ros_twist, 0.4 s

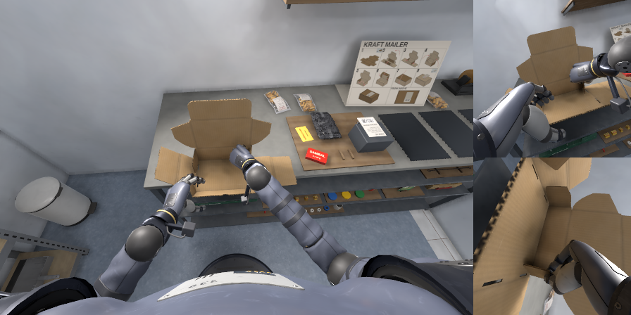R 537 -67 885, 65 -40 -64, 52 86 0, 0, tips 15 32 123, 18 43 123, 6 45 63, -10 43 56, -22 42 51. L 362 95 937, 32 -46 -83, -94 -6 -33, 67, tips 15 -6 125, 21 -87 125, 4 -88 125, -12 -89 122, -28 -91 109. Base. Head -4 56. Camera 119 -4 1500, 56 -4 -83, -6 -100 0

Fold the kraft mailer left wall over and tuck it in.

right_twist: {linear: {x: 0.000, y: 0.000, z: 0.000}, angular: {x: 0.00, y: 0.00, z: 0.00}}
right_gripper: {position: 0.000}
right_thumb: {thumb_x: 0.000, thumb_y: 0.000, thumb_z: 0.000}
right_index: {index_x: 0.000, index_y: 0.000, index_z: 0.000}
right_middle: {middle_x: 0.000, middle_y: 0.000, middle_z: 0.000}
right_ring: {ring_x: 0.000, ring_y: 0.000, ring_z: 0.000}
right_little: {little_x: 0.000, little_y: 0.000, little_z: 0.000}
left_twist: {linear: {x: -0.067, y: 0.072, z: -0.043}, angular: {x: -0.49, y: 0.21, z: 0.43}}
left_gripper: {position: 0.067}
left_thumb: {thumb_x: 0.000, thumb_y: 0.000, thumb_z: 0.000}
left_index: {index_x: 0.000, index_y: 0.000, index_z: 0.000}
left_middle: {middle_x: 0.000, middle_y: 0.000, middle_z: 0.000}
left_ring: {ring_x: 0.000, ring_y: 0.000, ring_z: 0.000}
left_little: {little_x: 0.000, little_y: 0.000, little_z: 0.000}
cmd_vel: {linear: {x: 0.000, y: 0.000}, angular: {z: 0.000}}
head: {pan: 0.00, tilt: 0.00}
